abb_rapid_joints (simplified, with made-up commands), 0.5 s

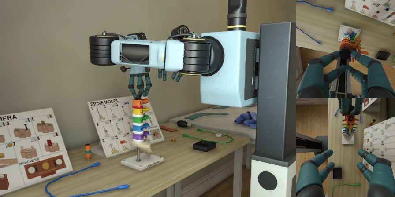R joints 81 48 -59 112 -77 94 -114, 425 -106 371, 0 39 -92, 100 0 0, 57, tips 19 -37 131, 19 37 131, -19 37 131, -19 -37 131. L joints 95 31 -84 101 -79 98 -6, 431 74 310, -9 -2 -100, 22 -97 0, 21, tips 18 18 130, 19 -19 130, -19 -5 126, -19 5 126. Torso joints 716. Base. Camera -386 934 466, 66 -73 -15, -74 -67 -1
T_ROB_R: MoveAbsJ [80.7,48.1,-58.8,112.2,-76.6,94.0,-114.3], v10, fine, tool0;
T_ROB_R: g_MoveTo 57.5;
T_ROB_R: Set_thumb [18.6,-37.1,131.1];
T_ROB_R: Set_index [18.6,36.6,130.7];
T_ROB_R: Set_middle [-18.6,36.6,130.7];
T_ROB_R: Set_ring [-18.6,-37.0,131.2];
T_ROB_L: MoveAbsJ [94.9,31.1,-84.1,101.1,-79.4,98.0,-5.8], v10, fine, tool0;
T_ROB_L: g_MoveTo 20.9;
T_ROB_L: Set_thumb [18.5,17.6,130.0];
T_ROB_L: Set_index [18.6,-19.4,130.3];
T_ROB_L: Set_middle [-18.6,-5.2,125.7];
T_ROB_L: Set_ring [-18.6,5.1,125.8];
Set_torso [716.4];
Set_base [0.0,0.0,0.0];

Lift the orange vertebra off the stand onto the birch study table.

T_ROB_R: MoveAbsJ [80.5,48.2,-58.9,112.5,-76.8,93.7,-114.2], v10, fine, tool0;
T_ROB_R: g_MoveTo 58.1;
T_ROB_R: Set_thumb [18.6,-37.1,130.4];
T_ROB_R: Set_index [18.6,37.0,130.7];
T_ROB_R: Set_middle [-18.6,37.0,130.7];
T_ROB_R: Set_ring [-18.6,-36.7,130.7];
T_ROB_L: MoveAbsJ [97.1,31.8,-86.8,101.6,-80.4,91.1,64.8], v40, fine, tool0;
T_ROB_L: g_MoveTo 6.1;
T_ROB_L: Set_thumb [18.5,-5.3,119.4];
T_ROB_L: Set_index [18.6,14.9,111.9];
T_ROB_L: Set_middle [-18.6,12.3,114.7];
T_ROB_L: Set_ring [-18.6,-12.5,114.7];
Set_torso [718.2];
Set_base [-0.2,-0.1,0.0];
